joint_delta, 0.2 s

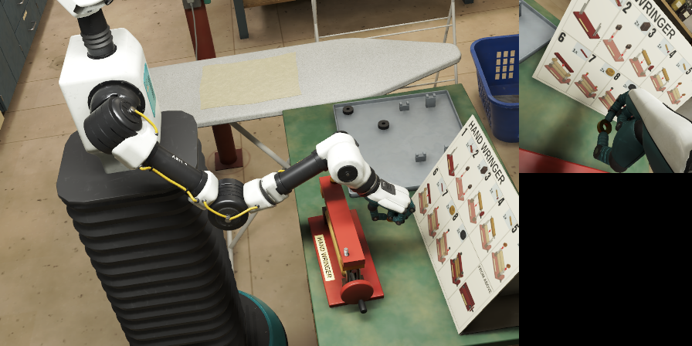R joints 33 4 87 -1 -85 5, 591 -274 124, -4 -2 -100, 99 -11 -3, 9, tips 18 30 107, 18 63 108, 6 45 65, -10 43 57, -22 41 52. Torso joints 445. Base. Camera 352 -1348 1291, -3 75 -66, 99 -8 -14

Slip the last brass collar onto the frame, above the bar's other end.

R484541562554452504491t499502499i501495498m500500500r500500500l500500500 B500500500
